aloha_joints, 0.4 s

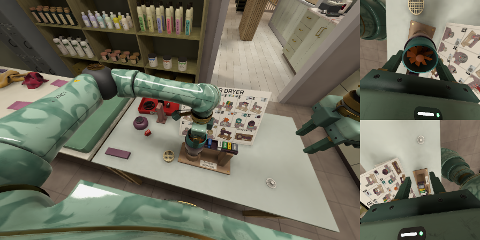R joints 103 71 -89 127 138 -117 7, 357 -303 335, -1 1 -100, -100 2 1, 48. L joints 86 14 -95 102 112 -102 30, 388 -1 205, 0 -1 -100, 100 -1 0, 83. Torso joints 392. Base. Head 12 52. Camera 122 15 642, 60 13 -79, 21 -98 0
[1.501, 0.240, -1.657, 1.783, 1.953, -1.777, 0.527, 0.75, 1.806, 1.240, -1.559, 2.216, 2.410, -2.045, 0.118, 0.44, 0.392, 0.000, 0.000, 0.000, 0.210, 0.908]

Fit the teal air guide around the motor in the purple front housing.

[1.479, 0.241, -1.663, 1.776, 1.925, -1.766, 0.518, 0.70, 1.806, 1.240, -1.559, 2.216, 2.409, -2.045, 0.118, 0.44, 0.392, 0.000, 0.000, 0.000, 0.208, 0.907]
